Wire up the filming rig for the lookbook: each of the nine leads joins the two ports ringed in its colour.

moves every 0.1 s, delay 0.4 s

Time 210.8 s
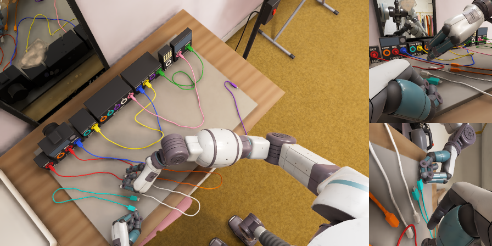C572 R446755277426564520471496404008t521538653i524579654m509554593e595758305 L454774239529582549553528420000t546419625i529444579m508450580e533766123

R506516499
R497513501
R492510502
R490505502
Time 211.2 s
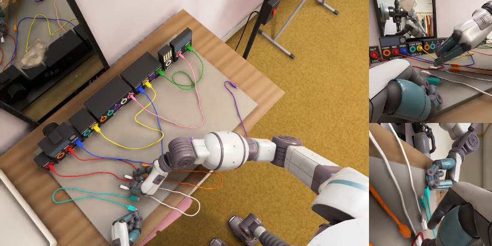C572 R455761275426565520471496404009t521537653i523579654m509554593e605760303 L454774239529582549553529420000t546419625i529444579m508450580e533766123

R489500502t501500501
R488499503t501503500i500497500m500500499
R489498503t501508498i501493498m500500496
R488499504t500499500i500501500m500501500
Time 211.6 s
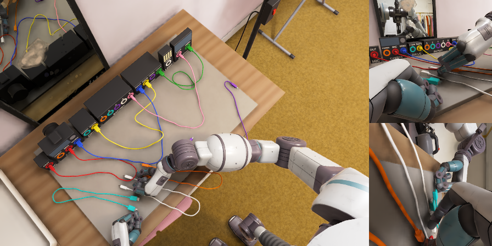C572 R454765275426564519471496404009t521537653i523579654m509554593e604760302 L454774239529582549553529420000t546419625i529444579m508450580e533766123

R486501505m500500501e488500498
R488504504t499494502 Lm500501503
R493506501t499496501
R497506500
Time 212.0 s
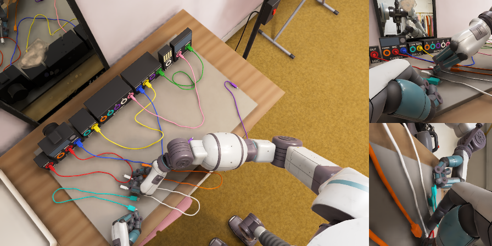C572 R450764276426565519471496404002t522541652i524575653m509554591e600759303 L454774239529582549553529420000t546419625i529444579m508450580e533766123

Rt500498500
Rt501498500i500500501
hold
R499503501t501502500
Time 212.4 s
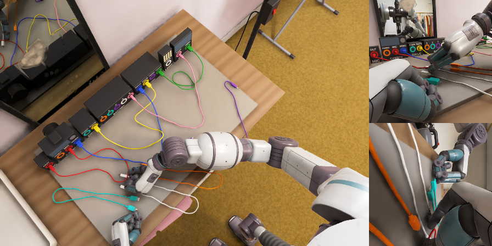C572 R446765277426565520471496404010t520536653i524579654m509554593e597760302 L454774239529582549553529420000t546419625i529444579m508450580e533766123

R502503501t501505500i500498500 Lm499501502
R504503500501499500500i501494500
Rt501505500
R501503500500500499500t501505500i501493500
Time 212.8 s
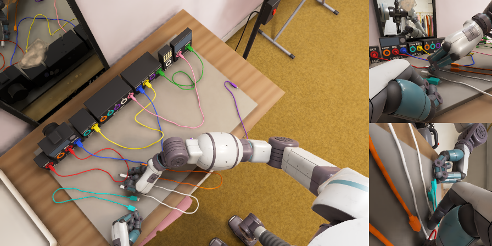C572 R446765277426564519471496404010t520536653i523579655m509554593e597760302 L454774239529582549553528420000t546419625i529444579m508450580e533766123

Rt500505500i501491499
Rt500505500i501490499
R499504501t500505500i502489499
Rt500505500i502489498 Lm500500502
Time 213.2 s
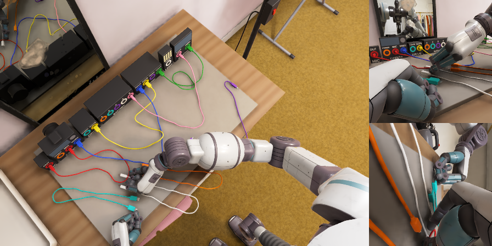C572 R448765277426564519472496404004t521541653i523577656m509554593e599760302 L454774239529582549553528420000t546419625i529444579m507450580e533766123

Rt500505500i502488498
Rt500505500i502488497
R499502502500500496500t500505500
R498500502499500493500t500506500
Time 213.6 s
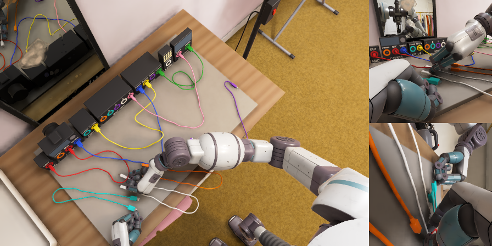C572 R448765277426564519472496404000t521547654i524573657m509554593e599760302 L454774239529582549553528420000t546419625i529444579m507450580e533766123

R497498502498500491500t500506498i501491498m500500499
R496497502497499490500t500508497i502490497m500500497
R496495502497499489500t500508497i502489497m500499496
R496495501497500489500t500510497m500500496
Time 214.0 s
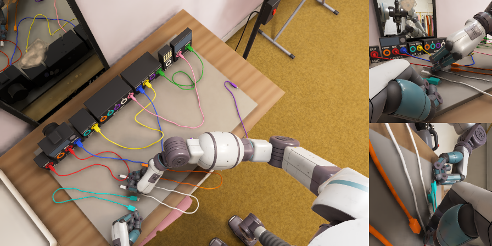C572 R448765277428567519472496404000t522550654i524568656m509554593e597759303 L454774239529582549553528420000t546419625i529444579m507450580e533766123

R496495501497500489500m500500496
R496495501497500490500i501491497m500500496
R496495501497500490500m500500496
R496496501497499489500m500500496 Lm500501503
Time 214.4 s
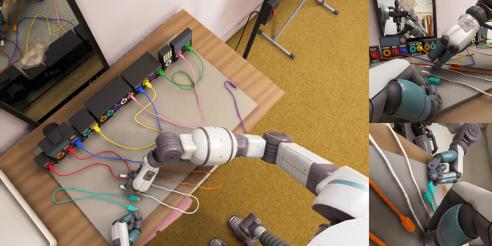C572 R447763278439578515472496404000t522550654i525566655m509554589e588755307 L454774239529582549553528420000t546419625i529444579m507450580e533766123

R496495501497499489500
R496496501497500490500m500501498
R497496501497500490500
R498495501497500489500m500501499
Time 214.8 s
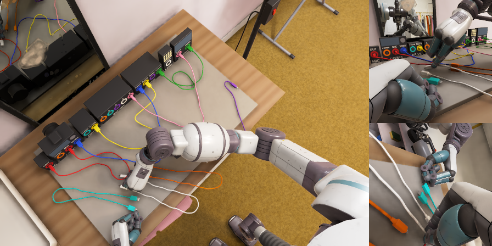C572 R447761278451587511472497404000t521551654i525567656m509554584e580751310 L454774239529582549553528420000t546419625i529444579m508450580e533766123

R500493500497499489500
R503493499497499490500
R507492499497500490500
R509491499498500490500
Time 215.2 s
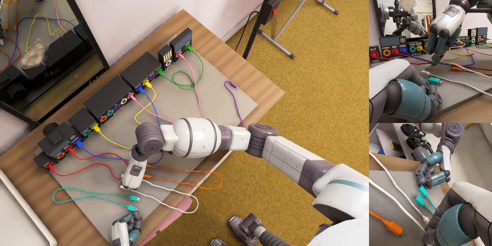C572 R447759278465593507472496404000t521551654i525567656m509555582e572747312 L454774239529582549553528420000t546419625i529444579m508450580e533766123

R508491499498500491500
R507494499498500492500
R503497500
R500499500
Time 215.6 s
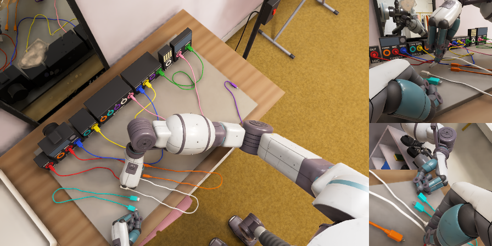C572 R451755277479598503472497404000t521551654i525567656m509555582e567743314 L454774239529582549553528420000t546419625i529444579m508450580e533766123

Lm500500502
hold
R498502500499500499500
R498502500499500496500
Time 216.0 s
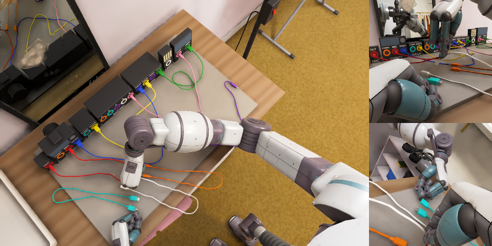C572 R453753277486599501472497404000t521551654i525567656m509555582e565742315 L454774239529582549553528420000t546419625i529444579m508450580e533766123

R497501500498500494500e492491506 Lt498500500
R496500500497500490500e487482512
R496501502495500485500e482475516
R496501501494500480500e476469516
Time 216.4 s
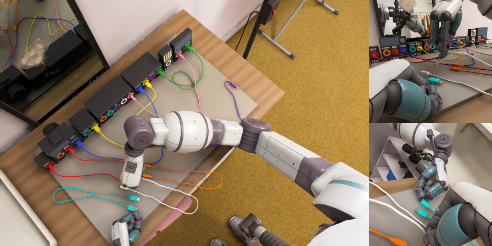C572 R453753277488599500472497404000t521551654i525567656m509555582e564741315 L454774239529582549553528420000t546419625i529444579m508450580e533766123

R496502501493500477500e472465515
R495501501492500476500e470463512
R496503501492501476500m500500501e470466507
R496502501494501479500e474472503
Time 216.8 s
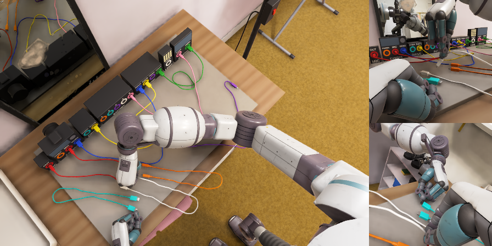C572 R454753276509599494471497404000t521551654i525567656m509555582e557731321 L454774239529582549553529420000t546419625i529444579m508450580e533766123

R497502501495500483500m500499502e478478500
R497502501496500488500m500499502e485485499
R497502501498501492500m500499502 Lm500501503
Rm500500502e496495500
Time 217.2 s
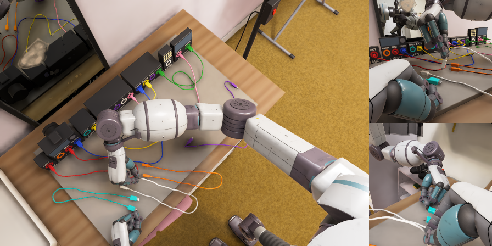C572 R454753276542589483469496405000t521551654i525567656m509555582e544717325 L454774239529582549553529420000t546419625i529444579m508450580e533766123

Rm500500501
Rm500501499
Rm500501497 Lt497500501
R499501501
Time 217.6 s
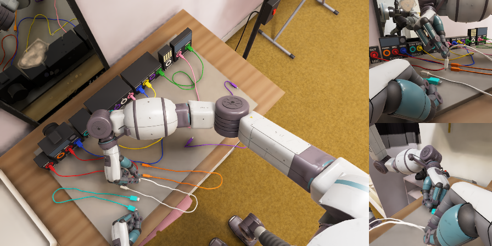C572 R454753276553583480468497405000t521551654i525567656m509554585e540712324 L454774239529582549553529420000t546419625i529444579m508450580e533766123

R500499503501501502500
R501497506502502505500m500500499 Lm500501502
R502493511505505510500 Li499500500
R504490515507507513500
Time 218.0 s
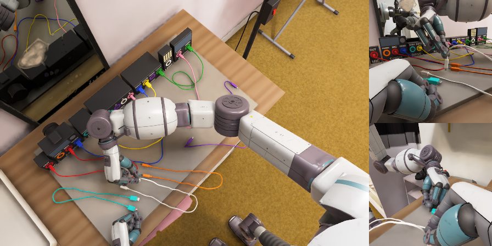C572 R454753276552583480468497405000t521551654i525567656m509555583e540712324 L454774239529582549553529420000t546419625i529444579m508450580e533766123

R506486520509509517500
R508484523510511521500
R509482526511512523500e555496530
R510484526512512523500e555497527
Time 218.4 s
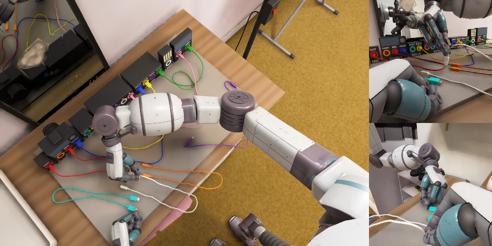C572 R455750281540590483462499407000t521551654i525567656m509555582e549712331 L454774239529582549553529420000t546419625i528444579m508450580e533766123

R511488527512513521500m500500501e555499522
R514495528513515519500m500499502
R517500530515517516500m500499503
R521507531516518513500 Li501500500m500500502
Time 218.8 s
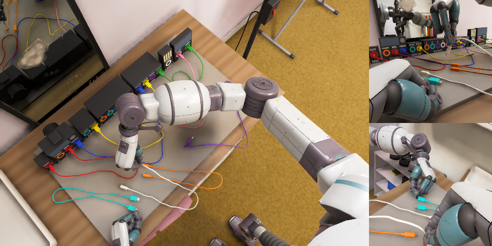C572 R458742292506600496447500415000t521551654i525567656m509555582e570710343 L454774239530582549553529420000t546419625i528444579m508450580e533766123

R524513532516520511500m500500502
R526515534516521510500
R526517534517522510500 Lm499500502
R525518535517522509500m500500501
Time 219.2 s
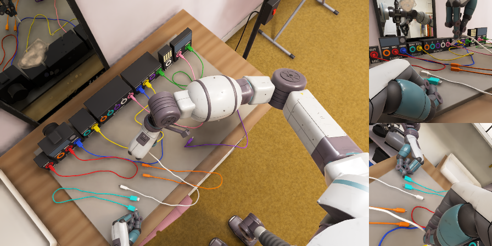C572 R465742305484597520428502431000t521551654i525567656m509554584e594711349 L454774239530582549553529420000t546419625i528444579m508450580e533766123

R525518535517522509500
R524518535518522509500
R524520534517522508500
R523521533515520506500
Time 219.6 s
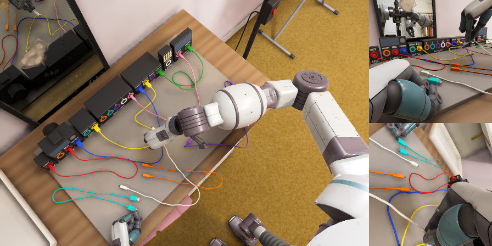C572 R476748321481586548409504458000t521551654i525567656m509554586e613715347 L454774239529582549553529420000t546419625i529444579m507450580e533766123

R520523529511516503500 Lm500501502
R515524524507511501500e512509491
R509523517505507500500e508505494 Li500501500
R505520511 Lt497501501
